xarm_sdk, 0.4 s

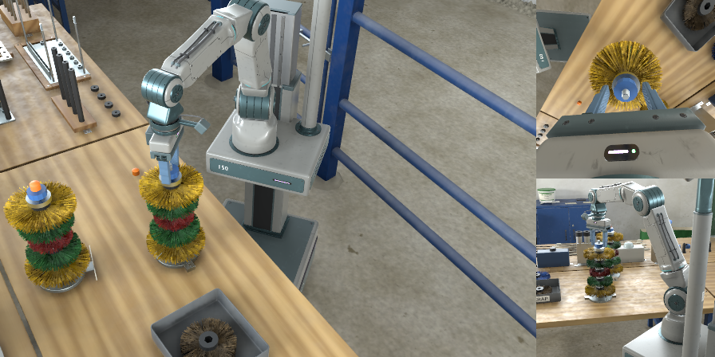R 563 -50 1088, 0 1 -100, 99 15 0, 60. Base. Camera 1478 436 1944, -73 -20 -65, -30 95 5
arm.set_servo_cartesian([563.2, -49.6, 1088.3, -179.8, -0.4, 98.7])
arm.set_gripper_position(460)
base.move(0.0, 0.0, 0.0)

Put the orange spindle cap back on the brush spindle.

arm.set_servo_cartesian([563.2, -50.7, 1120.6, -179.8, -0.4, 98.4])
base.move(-0.3, 0.0, 0.0)
